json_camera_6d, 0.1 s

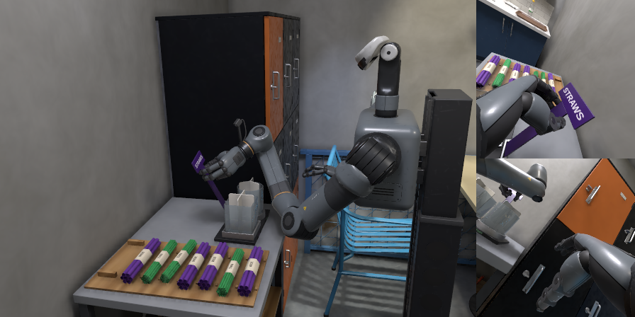R 306 108 1620, -72 54 42, -62 -79 -4, 96, tips 17 -13 122, 29 106 123, 6 107 125, -18 107 121. L -109 41 1368, -85 38 36, 15 -48 86, 26, tips 17 -24 124, 25 -66 125, 6 -67 125, -13 -42 57. Base. Camera 663, -4 -95 -30
{"right": {"position": [0.306, 0.108, 1.620], "rotation": [-0.311, 0.289, -0.905, -0.615, -0.787, -0.040], "gripper": 0.096, "thumb": [0.017, -0.013, 0.122], "index": [0.029, 0.106, 0.123], "middle": [0.006, 0.107, 0.125], "ring": [-0.018, 0.107, 0.121]}, "left": {"position": [-0.109, 0.041, 1.368], "rotation": [-0.505, -0.787, -0.354, 0.152, -0.485, 0.861], "gripper": 0.026, "thumb": [0.017, -0.024, 0.124], "index": [0.025, -0.066, 0.125], "middle": [0.006, -0.067, 0.125], "ring": [-0.013, -0.042, 0.057]}, "base": [0.000, 0.000, 0.000]}

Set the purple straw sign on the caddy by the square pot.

{"right": {"position": [0.307, 0.108, 1.620], "rotation": [-0.311, 0.290, -0.905, -0.615, -0.788, -0.041], "gripper": 0.096, "thumb": [0.017, -0.013, 0.122], "index": [0.029, 0.106, 0.124], "middle": [0.006, 0.107, 0.125], "ring": [-0.018, 0.107, 0.121]}, "left": {"position": [-0.084, 0.036, 1.358], "rotation": [-0.360, -0.836, -0.415, 0.180, -0.498, 0.848], "gripper": 0.011, "thumb": [0.018, -0.035, 0.122], "index": [0.024, -0.060, 0.123], "middle": [0.006, -0.063, 0.123], "ring": [-0.013, -0.043, 0.057]}, "base": [0.000, 0.000, 0.000]}
